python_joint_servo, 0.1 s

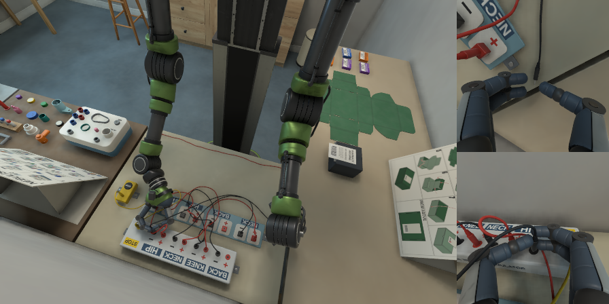R joints -1 3 52 105 -50 -29, 594 -113 72, 96 15 -24, 17 -99 4, 0, tips 0 -7 126, 12 6 130, -12 11 129. L joints 5 10 69 -28 -108 -45, 459 302 44, 1 0 -100, -78 62 0, 17, tips 0 18 129, 12 -16 131, -12 -16 131. Torso joints 788. Base. Camera 664 124 810, -52 -10 -85, -28 96 6
right.servo_j([-0.010, 0.045, 0.905, 1.832, -0.877, -0.511])
right.gripper.move(0.000)
right.move_thumb(0.000, -0.007, 0.126)
right.move_index(0.012, 0.006, 0.130)
right.move_middle(-0.012, 0.011, 0.129)
left.servo_j([0.082, 0.182, 1.203, -0.485, -1.890, -0.784])
left.gripper.move(0.017)
left.move_thumb(0.000, 0.018, 0.129)
left.move_index(0.012, -0.016, 0.131)
left.move_middle(-0.012, -0.016, 0.131)
torso.move(0.788)
base.move(0.000, 0.000, 0.000)

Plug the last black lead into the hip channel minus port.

right.servo_j([-0.008, 0.036, 0.920, 1.830, -0.880, -0.502])
right.move_thumb(0.000, -0.012, 0.127)
right.move_index(0.012, 0.012, 0.129)
right.move_middle(-0.012, 0.012, 0.129)
left.servo_j([0.082, 0.180, 1.209, -0.485, -1.894, -0.785])
left.move_thumb(0.000, 0.018, 0.130)
left.move_index(0.012, -0.017, 0.131)
left.move_middle(-0.012, -0.017, 0.131)
